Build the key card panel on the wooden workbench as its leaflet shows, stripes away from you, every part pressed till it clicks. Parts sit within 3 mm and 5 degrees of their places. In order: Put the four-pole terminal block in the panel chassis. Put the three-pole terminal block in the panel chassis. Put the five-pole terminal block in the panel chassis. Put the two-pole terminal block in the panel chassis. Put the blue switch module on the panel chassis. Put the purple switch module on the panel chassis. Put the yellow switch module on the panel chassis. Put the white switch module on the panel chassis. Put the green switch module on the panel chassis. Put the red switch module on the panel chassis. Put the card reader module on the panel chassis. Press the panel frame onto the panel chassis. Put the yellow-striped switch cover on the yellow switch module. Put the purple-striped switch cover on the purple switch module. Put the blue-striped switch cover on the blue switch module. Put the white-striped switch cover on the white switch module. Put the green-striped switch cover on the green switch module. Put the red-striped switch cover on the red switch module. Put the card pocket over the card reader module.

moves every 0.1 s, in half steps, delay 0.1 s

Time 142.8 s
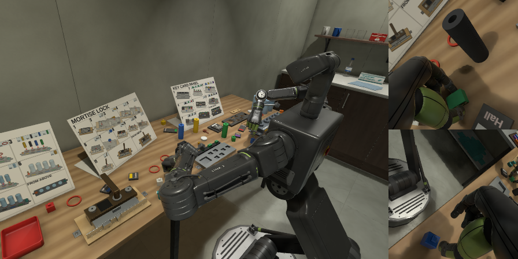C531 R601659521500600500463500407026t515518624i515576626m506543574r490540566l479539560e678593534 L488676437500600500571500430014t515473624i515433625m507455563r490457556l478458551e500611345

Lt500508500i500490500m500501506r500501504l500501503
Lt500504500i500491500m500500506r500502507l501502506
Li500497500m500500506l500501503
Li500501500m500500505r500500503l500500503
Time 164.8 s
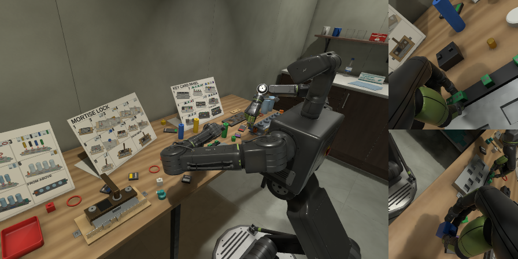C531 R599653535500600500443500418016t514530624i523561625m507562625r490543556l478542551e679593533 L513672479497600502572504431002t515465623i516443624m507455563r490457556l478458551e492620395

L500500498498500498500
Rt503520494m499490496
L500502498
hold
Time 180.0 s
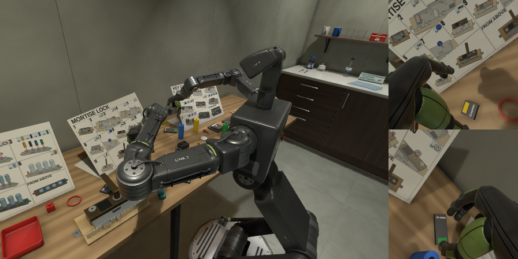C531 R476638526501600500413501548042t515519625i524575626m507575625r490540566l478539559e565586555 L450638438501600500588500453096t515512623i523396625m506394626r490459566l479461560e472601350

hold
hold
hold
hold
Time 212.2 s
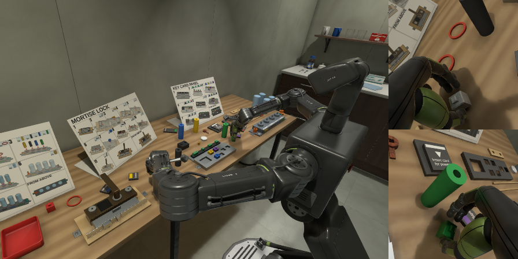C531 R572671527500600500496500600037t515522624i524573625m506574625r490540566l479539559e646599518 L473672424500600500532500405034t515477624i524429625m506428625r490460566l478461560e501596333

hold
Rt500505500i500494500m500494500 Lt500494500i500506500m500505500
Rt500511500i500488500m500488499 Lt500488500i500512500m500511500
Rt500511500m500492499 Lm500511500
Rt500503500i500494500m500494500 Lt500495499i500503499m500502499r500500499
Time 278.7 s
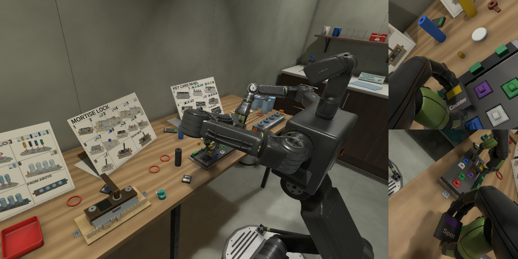C531 R585653536499600500444500417038t514521624i524574625m506574625r490543556l478541551e668601542 L535662482500600499571500430039t515479624i523425625m507425625r490457556l478458551e508589408

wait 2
R499498496 L499500496
hold
L499498496
hold
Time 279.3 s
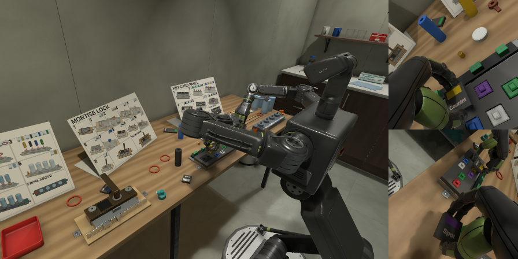C531 R585653536500600500444500417038t514521624i524574625m506574625r490543556l478541551e668601542 L534662482500600499571500430039t515479624i523425625m507425625r490457556l478458551e508589407

hold
hold
L500500498
L500502500500502500500
L502506498
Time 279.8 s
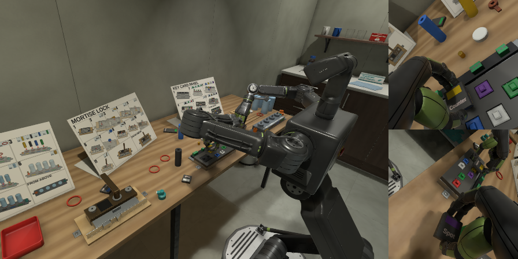C531 R585653536500600500444500417038t514521624i524574625m506574625r490543556l478541551e668601542 L534663482500600499571500430039t515479624i523425625m507425625r490457556l478458551e508589407

Rt502521495 L502508498
L500508498
L500510498
L500510498502500500500
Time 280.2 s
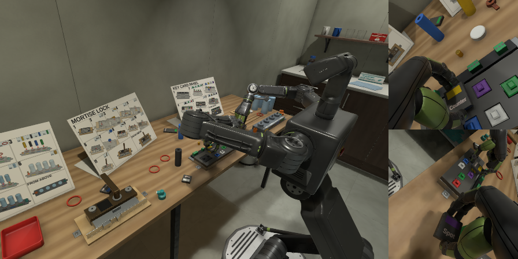C531 R585653536500600500444500417038t515521624i524574625m506574625r490543556l478541551e668601542 L534665482500600499571499429039t515479624i523425625m507425625r490457556l478458551e508591408

L499508496
L499510496502500500500
L502510498504500497500
L501512496
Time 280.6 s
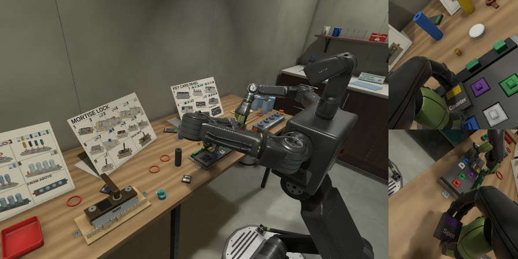C531 R585653536499600500444500417038t515521624i524574625m506574625r490543556l478541551e668601542 L534667483500600501571501429039t515479624i523425625m507425624r490457556l478458551e507592407

L501516496502500498500i500510498m499510498
L499520496501500496500
L501522496501500496500
L501528496502500498500
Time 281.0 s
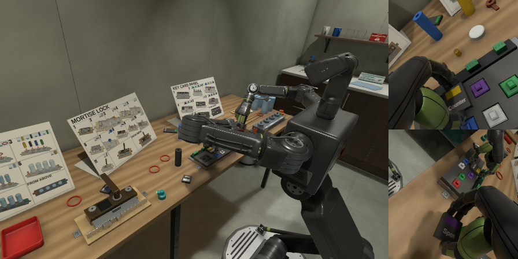C531 R585653535499600500444500417038t515521624i524574625m506574625r490543556l478541551e668601542 L534667483502600504571501429039t514479624i524426625m506426624r490457556l478458551e507594406

Rt503521495i499491498m500488496 L500500500500500500500
L502498498
L502502498
hold
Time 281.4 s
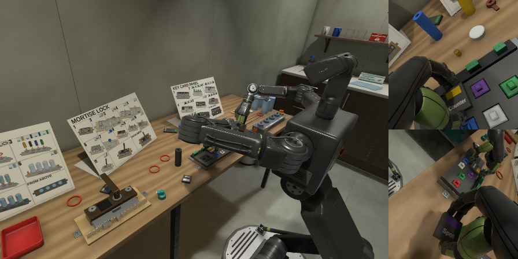C531 R584654536500600500444500417038t516520624i524574625m507574625r490543556l478541551e668601542 L534667483503600503571500430039t515480624i524426625m506426625r490457556l478458551e507594405

hold
hold
L501498496500502498500
L503494495
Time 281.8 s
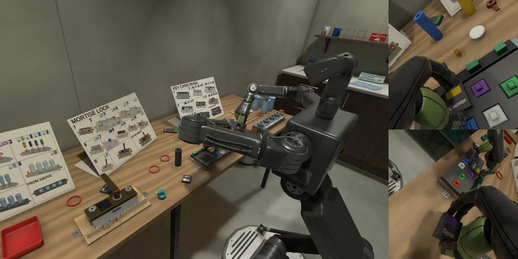C531 R585653536500600500444500417038t516520624i524574625m507574625r490543556l478541551e668601542 L534667483503600503571500429039t515479624i524426625m506426625r490457556l478458551e507594405

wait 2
L502496498t501485497i499508499m500508498
Lt500495499i500503499m500503499
Lt500501500i500499500m500499500
Lt500503500i500497500m500497500
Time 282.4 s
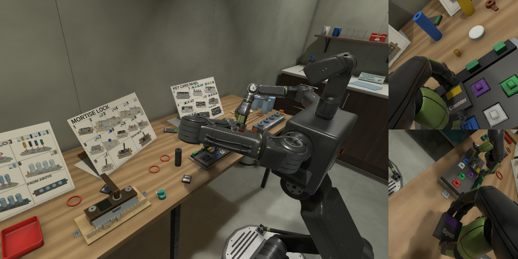C531 R585653536500600500444500417038t516520624i524574625m507574625r490543556l478541551e668601542 L534667482503600503570500429040t515480624i524424625m506425625r490457556l478458551e507593405

Lt500504500i500496500m500496500
hold
Lt500503500i500499500m500499500r500501502l500501501
Lt500502500r500503503l501502503
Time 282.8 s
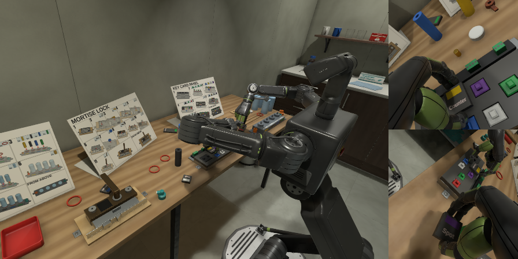C531 R585653536500600500444500417038t516520624i524574625m507574625r490543556l478541551e668601542 L534666482503600503570500429048t515483624i524420625m506421625r490457556l478458551e507593405

R499498496500502500500 Lr500502506l501503504
R489496486500512500500 Lr500500505l501501505
R478496472500526500500 L502496498r500500503
R465496458500542500500 L502480498r500500502l500500502
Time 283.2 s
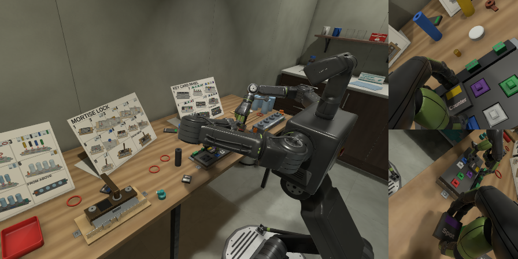C531 R583653534500600500439500421038t516520624i524574625m507574625r490543556l478541551e669601542 L534666482503600503570500429049t515485624i524421625m506421625r490459562l479461556e507593405

R455496448502556500500 L499462496t500501500r500500502l500500502
R450494443502562500500t500522495 L495446485r500500502
R447492439500562500500e476470501 L492436471r500500502l500500502e499458465
R451494441500558500500 L487434454498500502500
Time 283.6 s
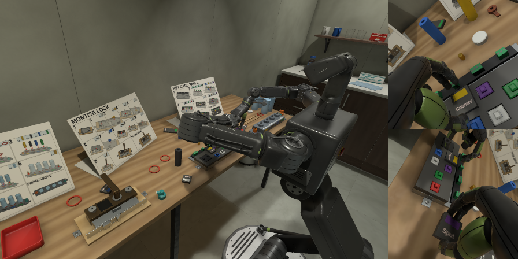C531 R573653523501600500412501453038t516520624i524574625m507574625r490543556l478541551e666597542 L534657481503600503570500429050t515485624i524421625m506421625r490459564l478461559e506587400

R454494444500556502500 L481438438r500501501
R452496444500558502500e445500501 L479438429l501500500
R450494443500560500500e424510497 L479434425498500500500
R450496443500562500500e411504492 L479434425496500503500
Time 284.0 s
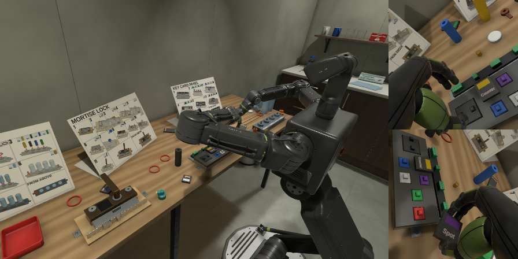C531 R562652511501600500400501495038t515520624i524574625m507574625r490543556l478541551e654595542 L530643467502600503570501429050t515486624i524421625m506421625r490460566l479461560e506580381

R448496443500564500500 L478432423
R447498441500564502500 L481434424
R447500441502564502500 L482438430498498500500
R450512447502560500500 L485452444496498503500
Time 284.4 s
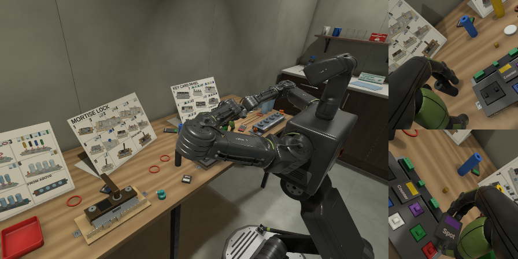C531 R550652498500600500409500541038t515520624i524574625m507574625r490543556l478541551e629595536 L525629450501600502571501429050t515486624i524421625m506421625r490460566l479461559e510580360

R456524452500554500500e392512440 L488464460
R473532467500538500500 L496478478
R491536486500518500500 L500488492
R502528500
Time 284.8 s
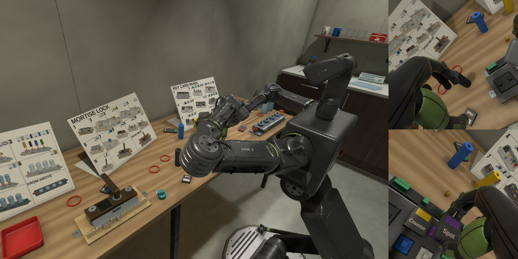C531 R541658489500600500428500569038t515520624i524574625m507574625r490543556l478541551e613599527 L522623442500600501571501429050t515486624i524421625m506421625r490460566l479461559e512581354

L505498503
R502500500
Rt502522495i499492499
hold
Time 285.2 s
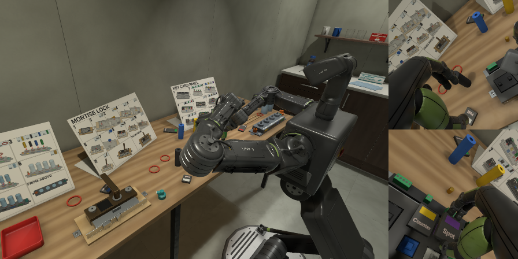C531 R541661489500600500428500570038t515520624i524574625m507574625r490543556l478541551e613600527 L522623443500600500571500430050t515486624i524421625m506421625r490460566l479461559e512581354

R504502501502500500500
R505504503504498497500
R503506504
R502508502
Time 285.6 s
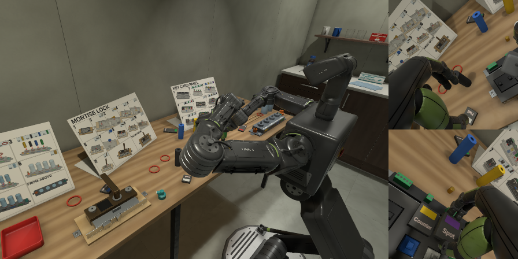C531 R542661490502600501428500569038t515520624i524574625m507574625r490543556l478541551e612600527 L522623443500600500571500430050t515486624i524421625m506421625r490460566l479461559e512581354

R502510500
R502510500
R502508500
R502508500
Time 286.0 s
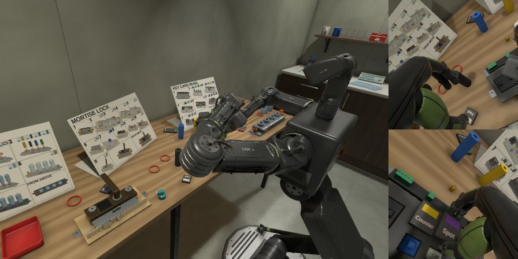C531 R542664490502600501428500569038t515520624i524574625m507574625r490543556l478541551e612602527 L522623443500600500571500430050t515486624i524421625m506421625r490460566l479461559e512581354

R504508499
R504510501498500500500
R504514501
R502510500498500502500
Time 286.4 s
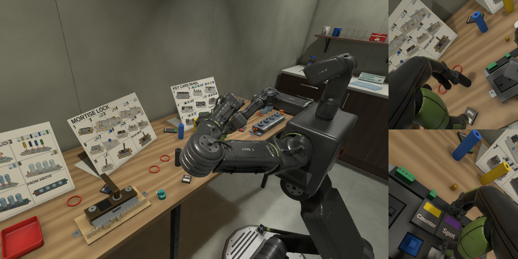C531 R542666490501600501428501569038t515520624i524574625m507574625r490543556l478541551e613604527 L522623443500600500571500430050t515486624i524421625m506421625r490460566l479461559e512581354

R504514499496500503500
R504518501496500503500
R504520499496500503500
R504526499i499490498m499490498
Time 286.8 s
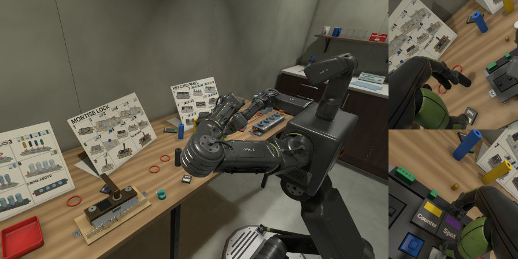C531 R542667490499600499428499569038t515520624i524574625m507574624r490543556l478541551e614605528 L523623442500600501571501430050t515486624i524421625m506421625r490460566l479461559e512581354

R504530499498500500500
R502500500
hold
hold
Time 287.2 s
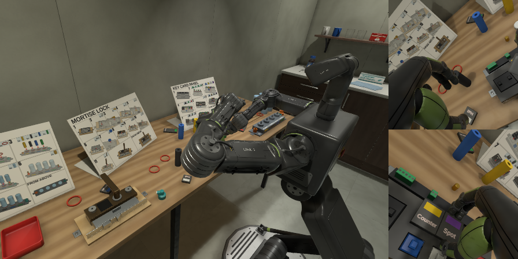C531 R541666490498600498428500569039t515520624i524574625m506574625r490543556l478541551e614605528 L522623442500600500571500430050t515486624i524421625m506421625r490460566l479461559e512581354

hold
hold
hold
R504498499
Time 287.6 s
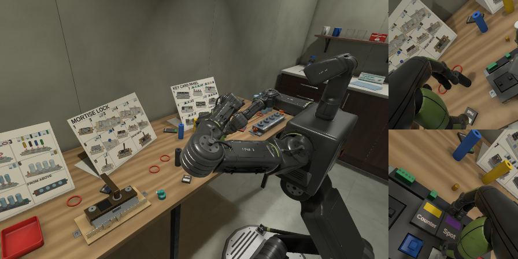C531 R541666490498600498428500569038t515520624i523574625m506574625r490543556l478541551e614605528 L522623443500600501571500430050t515486624i524421625m506421625r490460566l479461559e512581354

R504494499
hold
hold
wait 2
R504496499
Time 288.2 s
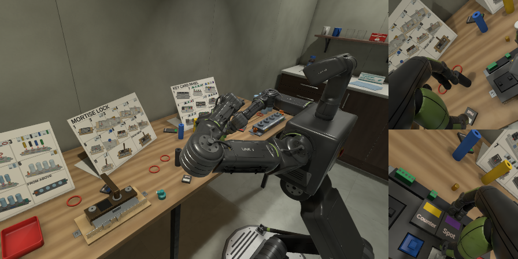C531 R542666490498600498428500569038t515521624i524574625m506574625r490543556l478541551e614605528 L522623443500600500571500430050t515486624i524421625m506421625r490460566l479461559e512581354

R504494499
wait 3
Lt500503501i499496501m500504498
R504496501 Lt500511502i496487502m499517489
Rt501521494 Lt500519501i494482501m499530471
Lt500521498i494481498m500529459
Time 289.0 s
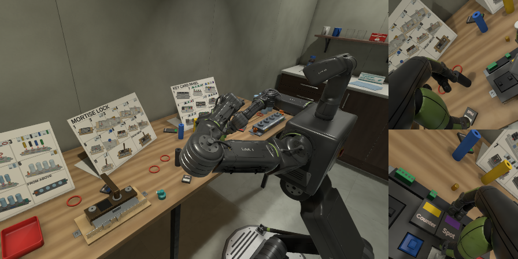C531 R542666490498600498428500569038t515521624i524575625m506574625r490543556l478541551e615605528 L522623443500600500571500430058t515497626i520407627m505440611r490460566l479461559e512581354

Lt501515497i495487496m501515466
Lm501505480
Lm501501491
hold
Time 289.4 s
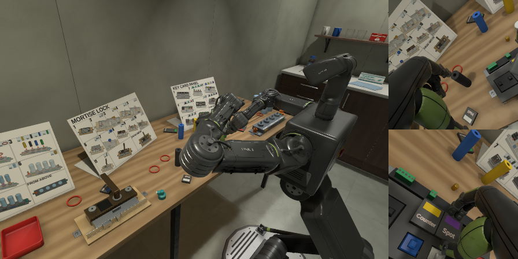C531 R542666490498600498428500569038t515521624i524575625m506574625r490543556l478541551e615605528 L522623443500600501571500430070t515512623i515398625m506456576r490460566l479461559e512581354

Li500496499
hold
hold
hold
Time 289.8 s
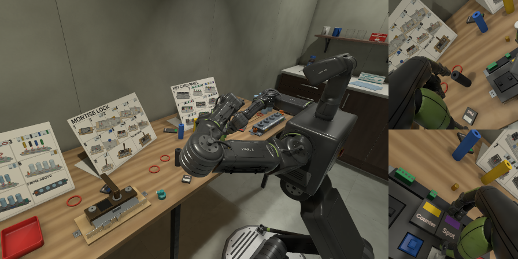C531 R542666490498600498428500569038t515521624i524574625m506574625r490543556l478541551e615605528 L522623443500600500571500430072t515512623i515394624m507456574r490460566l479461559e512581354

R502498500
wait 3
Rt500518496i499491499m500490497
Rt500507499i500496500m500496499
Rt500499500i500501500m500501500
Rt500497500i500503500m500503500
Rt500496500i500505500m500505500
hold
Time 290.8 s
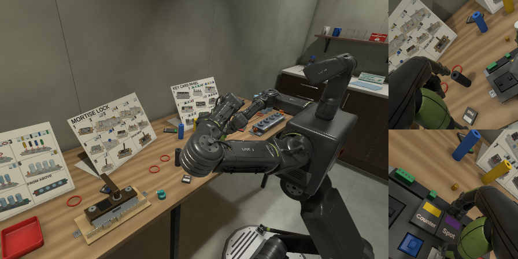C531 R542666490498600498428500569045t515517624i524578626m506577625r490543556l478541551e615605528 L522623443500600500571500430072t515512623i515394624m507456574r490460566l479461559e512581354

Rt500497500i500501500m500502500r500499502l500499502
Rt500498500r500498506l500499504
R504496501r500499504l500499503
R504484501l501498503
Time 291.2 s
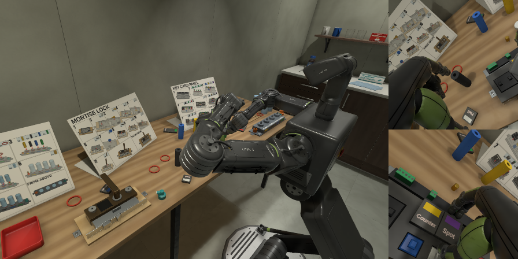C531 R542666490498600498428500569049t515515624i524579626m506579625r490541560l478540554e615605528 L522623443500600500571500430072t515512623i515394624m507456574r490460566l479461559e512581354

R504466499t500496500i500503500m500503500r500500502l501498503
R513454502500492500500t500494500i500506500m500505500
R525450503500480498500m500505500r500500502
R544462505500462498500r500500502l500500502
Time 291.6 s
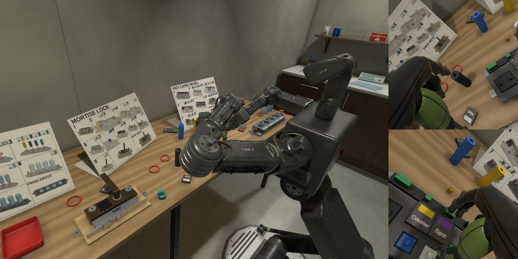C531 R544657490499600498423500564059t515510624i524584626m506584625r490541562l479538557e618600531 L522623443500600501571500430072t515512623i515394624m507456574r490460566l479461559e512581354

R561478508500448500500e582476543
R569486510500442500500r500500502e594482540
R571488510502440500500r500500502l500501501e601490537
R565490507502442500500e593492526
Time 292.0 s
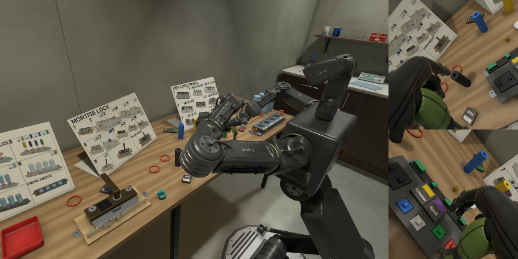C531 R558654492500600499404500526061t515509624i524585626m506585625r490541565l479538559e638596539 L522623443500600501571501430072t515512623i515394624m507456574r490460566l479461559e513581354

R556492507500448500500r500499501
R546494505500460500500r500499501
R533494503500472500500
R519496502500484498500
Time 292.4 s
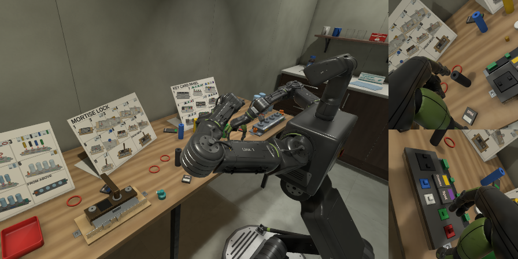C531 R568653493500600500400500495061t515509624i524585626m506585625r490540566l478539560e653595542 L522623443500600500571500430072t515512623i515394624m507456574r490460566l479461559e513581354

hold
hold
R502498500500500500500
hold
L504498499
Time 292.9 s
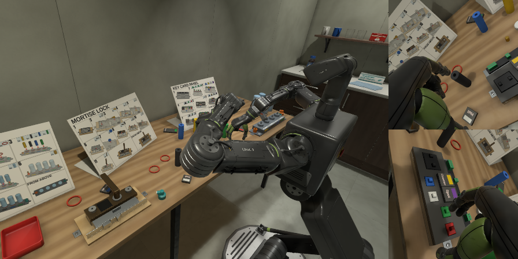C531 R569652494501600500400501492061t515509624i524585626m506585625r490540566l478539560e654595542 L522623443500600500571500430072t515512623i515394624m507456574r490460566l479461559e512581354

L506498501
hold
hold
hold
B500501500
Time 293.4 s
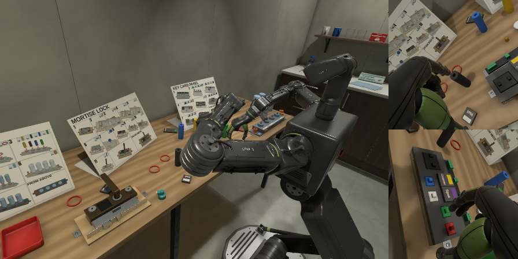C531 R569652494501600500400501493061t515509624i524585626m506585625r490540566l478539560e654595542 L523623443500600500571500430072t515512623i515394624m507456574r490460566l479461559e512581354

B500505498
B500513496
B499521493
B499528491
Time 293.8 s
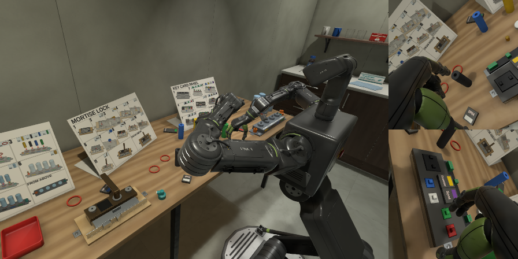C531 R567653491500600500400500494061t515509624i524585626m506585625r490540566l478539560e652595538 L520623441499600500570500429072t515512623i515394624m507456574r490460566l479461559e508581352

B500534489
L499498496 B500540487
B499545485
B499550484
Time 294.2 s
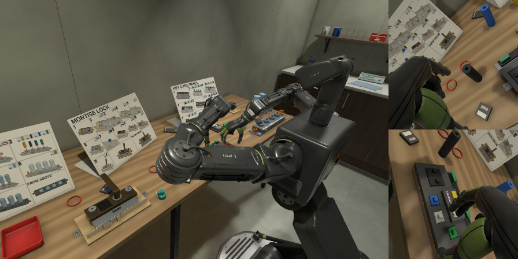C531 R558652481501600500400501498061t515509624i524585626m506585625r490540566l478539560e645595525 L509623433500600500567500426072t515512623i515394624m507456574r490460566l479461559e494581344

B499555482
B499559481
B500562480
B500563480
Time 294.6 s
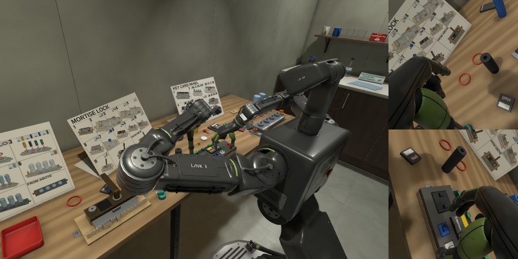C531 R544652466500600500400500503061t515509624i524585626m506585625r490540566l478539560e633595505 L492623421500600500563501422072t515512623i515394624m507456574r490460566l479461559e472581333

B499563480
B499563479
B500562479
B500560480
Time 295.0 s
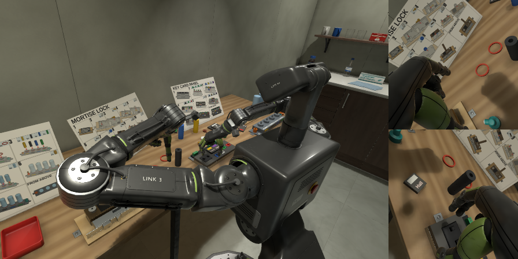C531 R527652451501600500400501510061t515509624i524585626m506585625r490540566l478539560e619595485 L473623409500600501558501418072t515512623i515394624m507456574r490460566l479461559e447581324

B499558482
B499554483
B500549484
B500544485
